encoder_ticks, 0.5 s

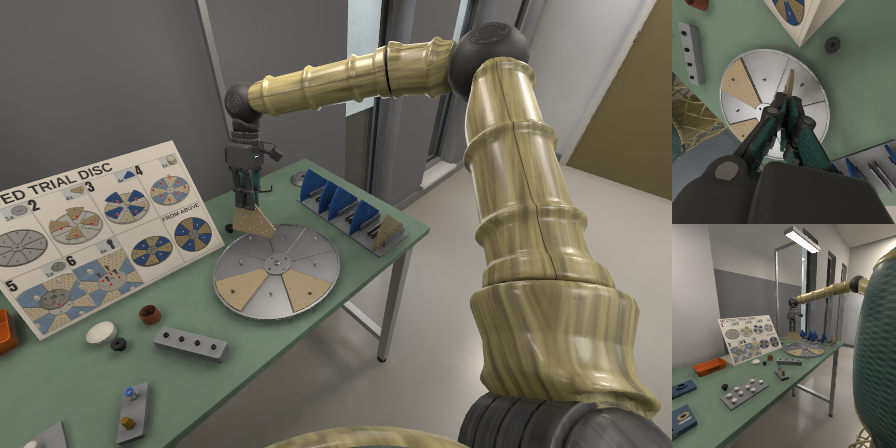R joints 118 39 55 91 -49 -74 -3, 773 -175 148, -20 23 -95, 62 -72 -31, 6. Torso joints 604. Base. Head -31 41. Camera 122 -44 611, 65 -39 -65, -52 -86 0
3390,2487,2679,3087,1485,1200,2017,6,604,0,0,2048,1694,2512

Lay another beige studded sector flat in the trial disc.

3368,2481,2662,3104,1498,1263,2074,0,604,0,0,2048,1694,2512
